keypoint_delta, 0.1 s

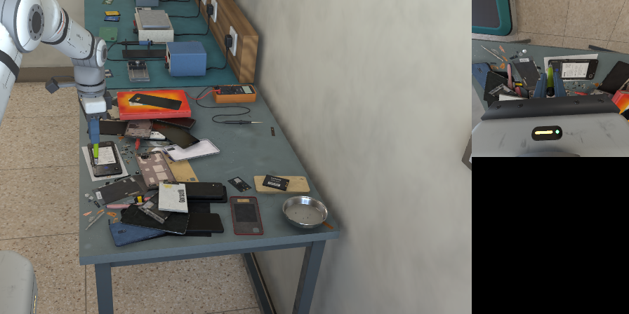R -293 717 1142, 0 100 -2, -40 2 92, 13. Camera 837, 5 55 84, 100 -8 0

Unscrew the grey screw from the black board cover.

R500500500485501510515500490
